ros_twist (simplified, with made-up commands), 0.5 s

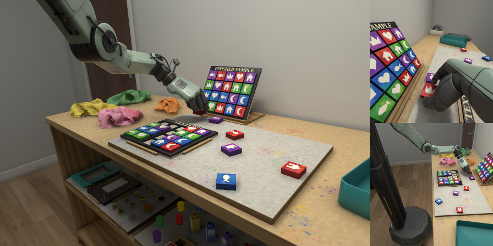R 735 96 67, 50 -3 -87, -8 -100 -1, 24, tips 20 26 148, 19 86 150, 8 52 84, -13 48 75. Base. Camera -26 -542 348, 68 65 -33, 68 -73 -5

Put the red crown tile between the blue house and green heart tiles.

twist: {linear: {x: -0.085, y: -0.012, z: 0.013}, angular: {x: 0.05, y: -0.02, z: 0.46}}
gripper: {position: 0.009}
thumb: {thumb_x: 0.000, thumb_y: 0.000, thumb_z: 0.000}
index: {index_x: 0.000, index_y: 0.000, index_z: 0.000}
middle: {middle_x: 0.000, middle_y: 0.002, middle_z: -0.006}
ring: {ring_x: 0.000, ring_y: 0.002, ring_z: -0.003}
cmd_vel: {linear: {x: 0.000, y: 0.000}, angular: {z: 0.000}}
